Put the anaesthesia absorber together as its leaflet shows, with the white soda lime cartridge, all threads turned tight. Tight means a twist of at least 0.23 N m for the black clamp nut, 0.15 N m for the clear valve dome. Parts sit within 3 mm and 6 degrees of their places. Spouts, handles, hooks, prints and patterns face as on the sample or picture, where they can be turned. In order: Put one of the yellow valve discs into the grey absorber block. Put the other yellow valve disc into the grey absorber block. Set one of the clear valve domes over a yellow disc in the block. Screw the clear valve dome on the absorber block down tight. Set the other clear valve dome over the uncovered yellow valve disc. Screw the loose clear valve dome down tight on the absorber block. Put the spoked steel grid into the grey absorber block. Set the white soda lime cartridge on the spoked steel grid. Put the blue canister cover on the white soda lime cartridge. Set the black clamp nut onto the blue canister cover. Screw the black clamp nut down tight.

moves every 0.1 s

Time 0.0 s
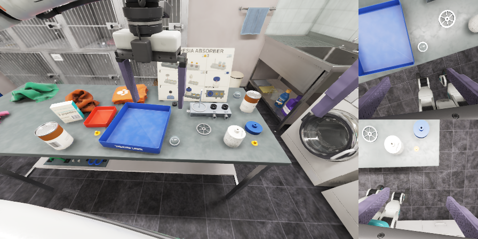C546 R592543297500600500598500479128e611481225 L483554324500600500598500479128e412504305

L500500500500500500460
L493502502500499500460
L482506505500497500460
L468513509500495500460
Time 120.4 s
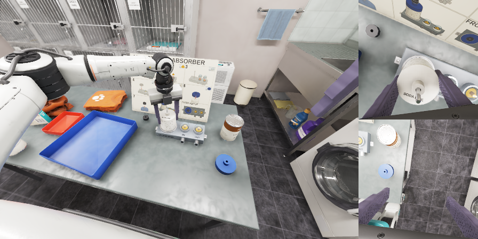C546 R591543297500600500598500479128e611481225 L485605355500600500595499531075e421529315

hold
L500500500
hold
L500501500500500500520
hold
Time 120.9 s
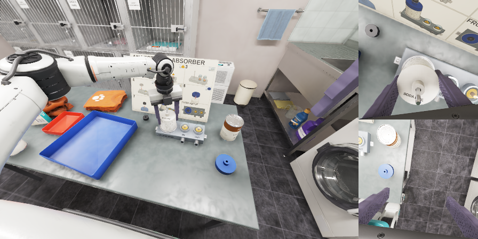C546 R591543297500600500598500479128e611481225 L485606355500600500595500531075e422529315

hold
hold
hold
hold
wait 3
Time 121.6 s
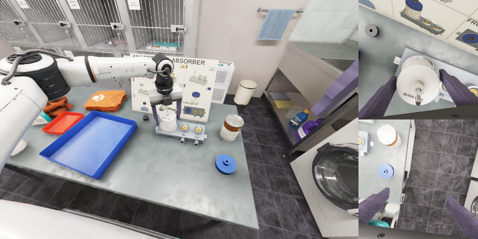C546 R591543297500600500598500479128e611481225 L485606355500600500595500531095e422530315

R500493500e503503501 L500487500
R500487500e504505503 L500474500
R500488500e502502502 L501464499
R500492500 L504462496500500500460
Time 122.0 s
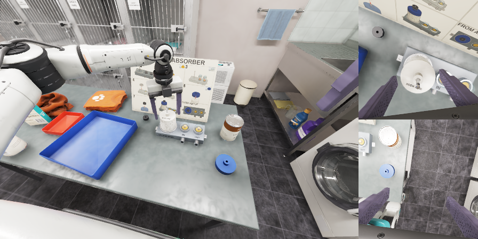C546 R591539298500600500598500479128e612482226 L485594355500600501595499531095e421525315

R500496500 L520476485500500500460
L537494472499499500460
L545505467499498501500
L546510466500498500460
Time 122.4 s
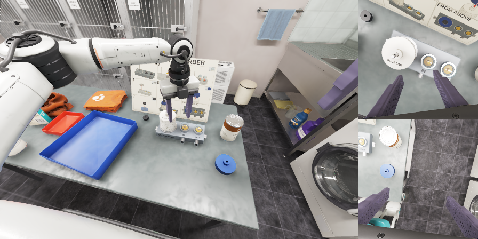C546 R591538298500600500598500479128e612482226 L501591343500600500595500533057e430522316

L544513466500498500479e531501502
L543514466e535502501
L544515466500498499500e537505500
L544516467500498499500e538507498
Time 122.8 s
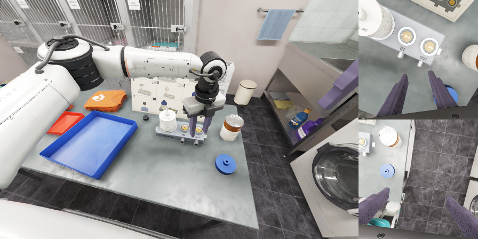C546 R591538298500600500598500479128e611482226 L521598327499600501593500535046e445523316

L544517467500498499500e540506495
L543517467499498499500e541509493
L542517468499498499500
L539518470
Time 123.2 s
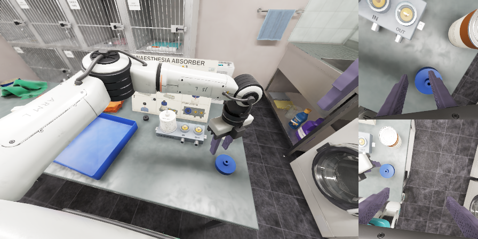C546 R591539298500600500598500479128e612482226 L538605314500600499592501538046e464528313

L529515478501499500500
L518511487
L509506494500500499500
L504503497
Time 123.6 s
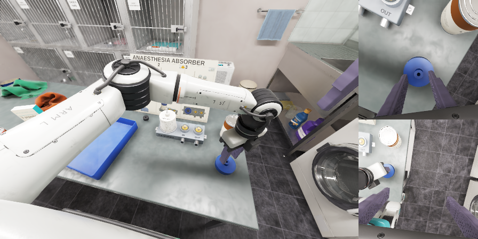C546 R591539298500600500598500479128e612482226 L547610307500600500592500539046e473531309

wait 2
L500500500
hold
L500502500
L500510500
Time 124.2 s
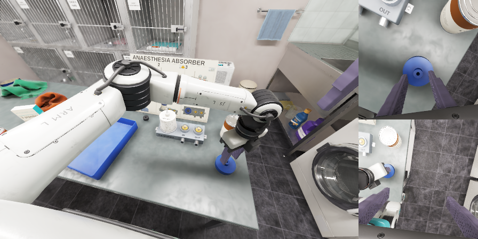C546 R591539298500600500598500479128e612482226 L548611307500600500592500539046e473531309

L500517500
L500519500
L500516500
L500509500
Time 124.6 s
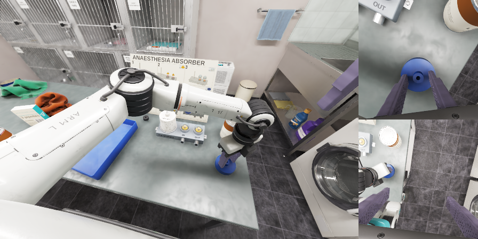C546 R591539298500600500598500479128e612482226 L548618307500600500592500539046e474535309

hold
hold
L500500500500500500468
hold
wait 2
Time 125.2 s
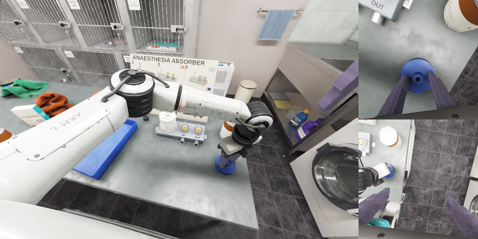C546 R591539298500600500598500479128e612482226 L548619307500600500592500539034e474536309

hold
hold
hold
hold
L499488500
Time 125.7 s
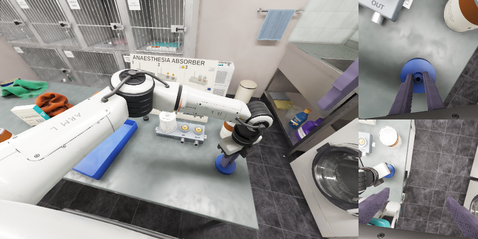C546 R591539298500600500598500479128e612482226 L547618307500600500592500539022e474536309

L497475502
L486467511
L474463520
L467464526
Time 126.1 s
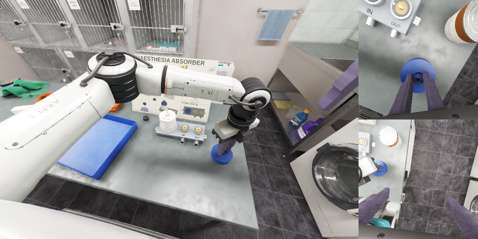C546 R591539298500600500598500479128e612482226 L540603313501600500592499539022e467528312

L463467527
L462469529
L461471529
L461472530
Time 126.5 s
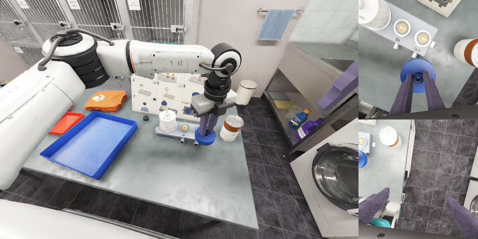C546 R591539298500600500598500479128e612482226 L522590326501600500592499539022e450521315

L461472530
L460473530
L460474531
L459476531
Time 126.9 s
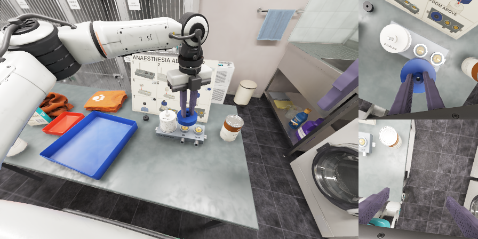C546 R591539298500600500598500479128e612482226 L505578340501600500592500539022e435517315

L459478532e476491495
L459483532e479493495
L461488530
L473500520
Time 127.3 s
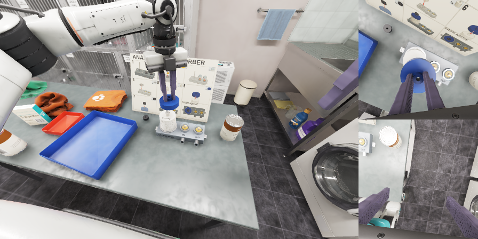C546 R591538298500600500598500479128e612482226 L487571353501600500592500539022e425514313

L487509509
L496510504
L499506502
hold
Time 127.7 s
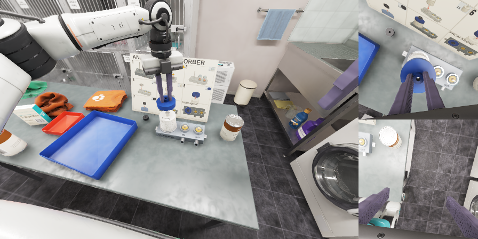C546 R591538298500600500598500479128e612482226 L485574355500600500592500539022e423516313

hold
L500500500
hold
L500501500
L500507500
L501514500
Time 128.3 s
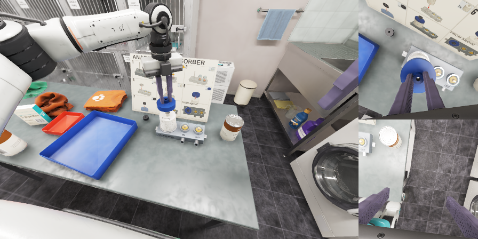C546 R591538298500600500598500479128e612482226 L485577355500600500592500539022e423517313

L501516500
L500515500
L500512500
L500509500
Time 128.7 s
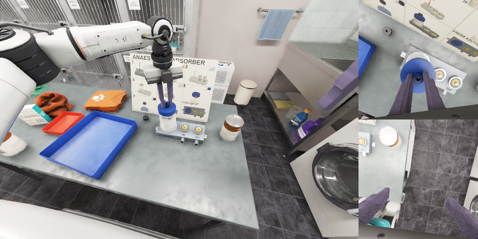C546 R591538298500600500598500479128e612482226 L485583355500600500592500539022e422520314

hold
L500501500
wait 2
L500504500
L500508500
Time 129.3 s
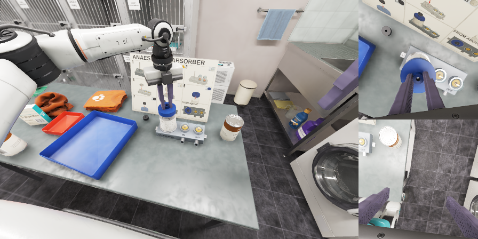C546 R591538298500600500598500479128e612482226 L485584355500600500592500539022e422521314

L499510500
L499509500
L500509500
L500509500
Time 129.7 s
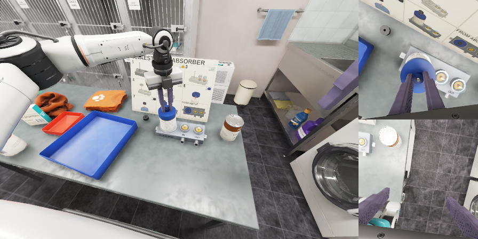C546 R591538298500600500598500479128e612482226 L485588355500600500592500539022e422523314

hold
L500501500
hold
hold
L500501500500500500517
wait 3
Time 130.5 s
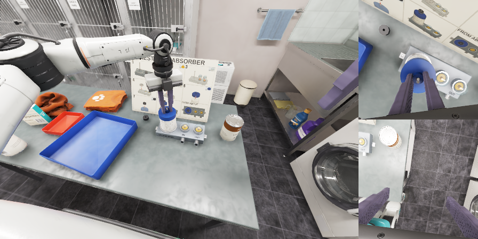C546 R591538298500600500598500479128e612482226 L485590355500600500592500539028e422523314

hold
hold
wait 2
L500488500500498500517
L496478502500493500500
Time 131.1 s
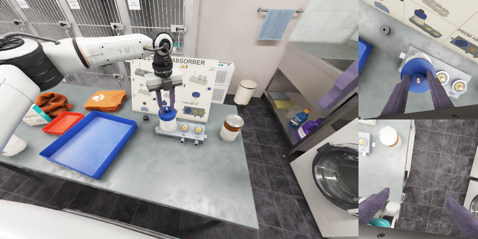C546 R591538298500600500598500479128e612482226 L485588355500600500592500540039e422522314

L482485511500479500500
L467500521500465500500
L464512523500458500500e485501496
L467519520500456500500
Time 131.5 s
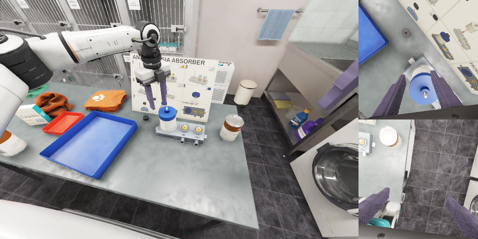C546 R591538298500600500598500479128e612482226 L473586362500600500564500577056e417521313

L471521518500456500500
L473524517500457500500
L473526517500456500500
L474528516501456500500
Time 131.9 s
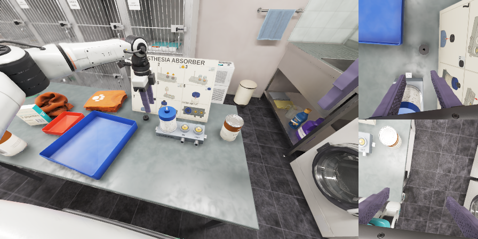C546 R591538298500600500598500479128e612482226 L461597370500600499501501600056e413526312

L475531515501457501500
L476533514500460500500
L484528510500471500500
L492520505501483500500
